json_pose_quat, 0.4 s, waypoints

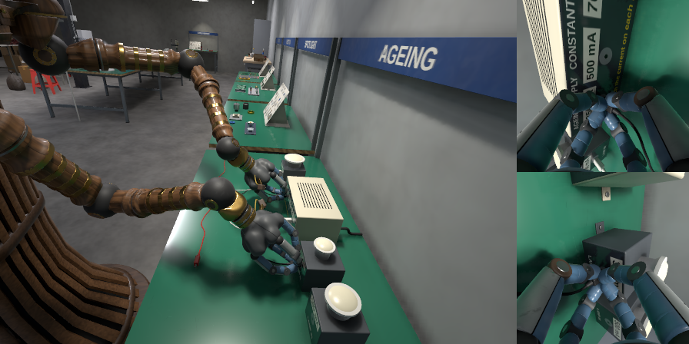R 741 -358 64, 69 -29 -66, 16 -83 53, 9, tips 0 -19 177, 7 -4 171, -2 10 172, -19 6 178. L 831 -38 64, 75 -11 -65, -56 -64 -53, 9, tips 0 19 177, 8 4 171, -3 -9 173, -19 -6 178. Camera 468 -770 586, 29 83 -48, 95 -29 8
{"right": {"position": [0.741, -0.358, 0.064], "rotation": [0.231, 0.893, 0.178, 0.343], "gripper": 0.009, "thumb": [0.000, -0.019, 0.177], "index": [0.007, -0.004, 0.171], "middle": [-0.002, 0.010, 0.172], "ring": [-0.019, 0.006, 0.178]}, "left": {"position": [0.831, -0.038, 0.064], "rotation": [0.130, -0.814, 0.405, -0.395], "gripper": 0.009, "thumb": [0.000, 0.019, 0.177], "index": [0.008, 0.004, 0.171], "middle": [-0.003, -0.009, 0.173], "ring": [-0.019, -0.006, 0.178]}}

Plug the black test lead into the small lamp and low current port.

{"right": {"position": [0.739, -0.359, 0.064], "gripper": 0.032, "thumb": [0.000, -0.030, 0.178], "index": [0.024, -0.001, 0.177], "middle": [0.000, 0.024, 0.177], "ring": [-0.027, 0.002, 0.178]}, "left": {"position": [0.830, -0.036, 0.064], "rotation": [0.131, -0.814, 0.405, -0.395], "gripper": 0.033, "thumb": [0.000, 0.030, 0.178], "index": [0.024, 0.001, 0.177], "middle": [-0.001, -0.025, 0.177], "ring": [-0.027, -0.003, 0.178]}}
